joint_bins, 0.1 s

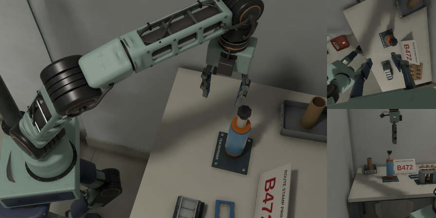R joints -135 -28 -110 72 -26 97 135, 509 -12 326, 0 0 -100, 89 -46 0, 70. Torso joints 296. Base. Camera 294 -575 1116, 7 56 -83, 99 -12 -1

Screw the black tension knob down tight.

done
